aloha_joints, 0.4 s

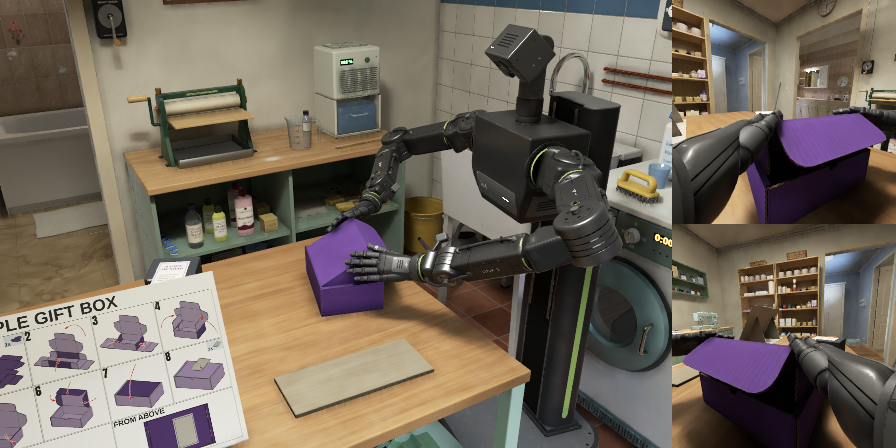R joints 53 62 -77 126 7 -22 110, 474 -66 96, 14 77 -62, 94 9 33, 23, tips 44 88 62, 23 121 79, 2 126 89, -15 121 82, -33 103 71. L joints 97 65 -127 120 111 12 17, 481 115 97, 6 -78 -62, -93 19 -32, 24, tips 45 -87 63, 22 -120 80, 3 -128 87, -17 -119 85, -33 -102 73. Torso joints 667. Base. Camera 906 1277 765, -24 -88 -41, -96 27 -3
[1.700, 1.128, -2.218, 2.093, 1.937, 0.208, 0.293, 0.30, 0.045, -0.087, 0.063, 0.022, -0.120, 0.080, 0.003, -0.128, 0.087, -0.017, -0.119, 0.085, -0.033, -0.102, 0.073, 0.931, 1.074, -1.352, 2.202, 0.125, -0.385, 1.911, 0.28, 0.044, 0.088, 0.062, 0.023, 0.121, 0.079, 0.002, 0.126, 0.089, -0.015, 0.121, 0.082, -0.033, 0.103, 0.071, 0.667, 0.000, 0.000, 0.000]

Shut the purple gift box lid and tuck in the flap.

[1.886, 1.001, -2.480, 2.060, 2.061, 0.271, -0.280, 0.30, 0.047, -0.087, 0.063, 0.022, -0.120, 0.082, 0.004, -0.127, 0.087, -0.013, -0.120, 0.084, -0.033, -0.103, 0.070, 1.183, 1.066, -1.644, 2.170, 0.133, -0.426, 1.452, 0.35, 0.049, 0.084, 0.066, 0.023, 0.120, 0.081, 0.004, 0.128, 0.087, -0.015, 0.121, 0.082, -0.033, 0.103, 0.071, 0.667, 0.000, 0.000, 0.000]
